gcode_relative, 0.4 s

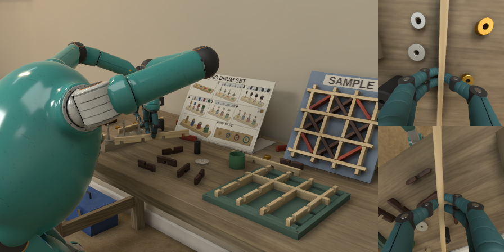R 384 13 887, 0 -2 -100, 21 98 -2, 6, tips 0 -12 145, 12 11 146, -12 11 146. L 556 423 804, 0 1 -100, -23 97 1, 6, tips 0 12 144, 12 -11 146, -12 -10 146. Base. Camera -294 -1208 1320, 54 79 -28, 82 -57 0

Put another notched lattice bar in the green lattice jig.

T1 G91 G1 X21.0 Y-33.3 Z-0.1 A0.0 B0.0 C-7.1 S0.0
T1 M100 (thumb) 0.0 -1.3 0.3
T1 M100 (index) 0.0 -1.1 -0.2
T1 M100 (middle) 0.0 -1.0 -1.0
T2 G91 G1 X-0.5 Y-2.0 Z43.3 A0.0 B0.0 C0.0 S0.0
